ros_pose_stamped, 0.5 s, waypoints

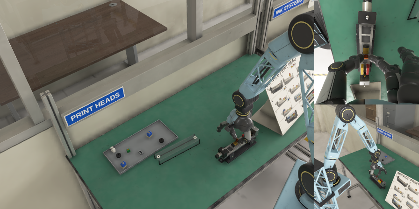R 453 -201 88, 4 -2 -100, 94 -33 4, 10, tips 0 -19 175, 30 95 176, 0 15 178, -30 95 176. Base. Camera 107 789 1279, 47 -56 -68, -81 -57 -8
pose: {position: {x: 0.4534, y: -0.2006, z: 0.0885}, orientation: {x: 0.815, y: 0.580, z: 0.011, w: 0.019}}
gripper: {position: 0.0105}
thumb: {thumb_x: 0.0000, thumb_y: -0.0192, thumb_z: 0.1752}
index: {index_x: 0.0303, index_y: 0.0950, index_z: 0.1758}
middle: {middle_x: 0.0000, middle_y: 0.0146, middle_z: 0.1779}
ring: {ring_x: -0.0303, ring_y: 0.0952, ring_z: 0.1758}
base: {forward: 0.0000, left: 0.0000, turn_left: 0.000}

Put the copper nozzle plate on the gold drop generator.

pose: {position: {x: 0.4532, y: -0.1996, z: 0.0825}, orientation: {x: 0.815, y: 0.580, z: 0.011, w: 0.020}}
gripper: {position: 0.0000}
thumb: {thumb_x: 0.0000, thumb_y: -0.0097, thumb_z: 0.1716}
index: {index_x: 0.0303, index_y: 0.0946, index_z: 0.1760}
middle: {middle_x: 0.0000, middle_y: -0.0011, middle_z: 0.1717}
ring: {ring_x: -0.0303, ring_y: 0.0957, ring_z: 0.1757}
base: {forward: 0.0001, left: 0.0000, turn_left: 0.000}
